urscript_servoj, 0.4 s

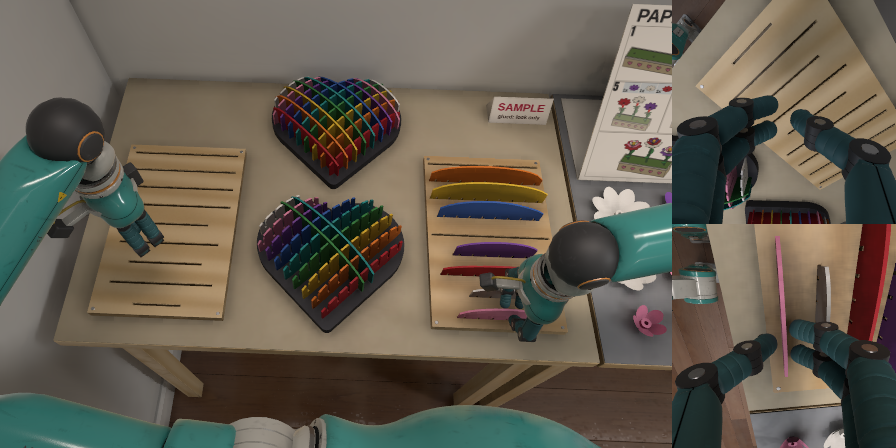R joints 134 59 -90 137 99 -74 100, 341 -74 61, 6 1 -100, 99 8 6, 10, tips 0 -14 145, 12 12 146, -12 13 147. L joints -18 94 66 110 -77 105 73, 358 481 141, 1 0 -100, 64 77 1, 10, tips 0 14 146, 12 -13 146, -12 -13 147. Torso joints 355. Base. Camera 58 170 819, 46 5 -89, 12 -99 1
servoj([2.3437, 1.0235, -1.5698, 2.3872, 1.7293, -1.2971, 1.7462]) # right
rq_move(236) # right
set_thumb([0.000, -0.014, 0.145]) # right
set_index([0.012, 0.012, 0.146]) # right
set_middle([-0.012, 0.013, 0.147]) # right
servoj([-0.3189, 1.6483, 1.1543, 1.9277, -1.3474, 1.8356, 1.2654]) # left
rq_move(235) # left
set_thumb([0.000, 0.014, 0.146]) # left
set_index([0.012, -0.013, 0.146]) # left
set_middle([-0.012, -0.013, 0.147]) # left
set_torso([0.355])
set_base([0.000, 0.000, 0.0000])

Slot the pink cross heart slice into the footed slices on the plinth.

rq_move(255) # right
set_thumb([0.000, -0.008, 0.145]) # right
set_index([0.012, 0.005, 0.147]) # right
set_middle([-0.012, 0.005, 0.147]) # right
set_middle([-0.012, -0.012, 0.146]) # left
set_base([0.000, 0.000, -0.0001])
